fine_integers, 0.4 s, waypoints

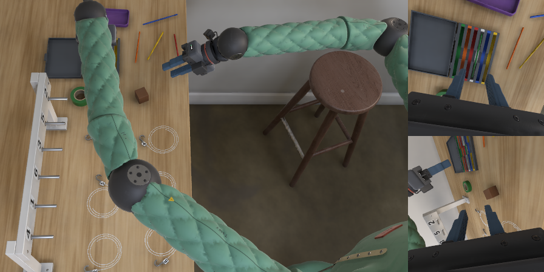R 893 74 938, 46 70 -55, -30 -46 -83, 35. L 1100 184 905, 19 -14 -97, -59 -81 0, 40. Camera 251 584 2127, 31 -34 -89, -63 -77 7
89288,7353,93760,-20856,6223,-3381,3465,110041,18405,90536,28938,-9467,3508,3964

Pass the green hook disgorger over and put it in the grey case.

89281,7357,93745,-20847,6234,-3400,3465,109889,18484,90577,28866,-9597,3539,3964
